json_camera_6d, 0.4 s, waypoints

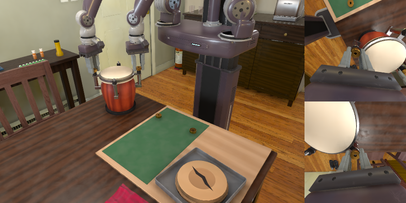R -273 -150 1021, 3 86 51, -53 45 -72, 27. L -65 -161 1028, 3 86 51, -96 17 -23, 27. Base. Camera 597, -3 -86 -51
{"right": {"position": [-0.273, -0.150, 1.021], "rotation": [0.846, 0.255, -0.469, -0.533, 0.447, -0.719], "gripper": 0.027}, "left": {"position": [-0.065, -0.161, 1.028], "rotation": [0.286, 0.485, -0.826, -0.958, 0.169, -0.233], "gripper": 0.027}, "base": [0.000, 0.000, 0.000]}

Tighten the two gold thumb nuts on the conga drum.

{"right": {"position": [-0.273, -0.150, 1.019], "rotation": [0.015, 0.506, -0.863, -1.000, 0.028, -0.001], "gripper": 0.000}, "left": {"position": [-0.063, -0.160, 1.026], "rotation": [-0.648, 0.408, -0.643, -0.761, -0.304, 0.573], "gripper": 0.000}, "base": [0.000, 0.000, 0.000]}
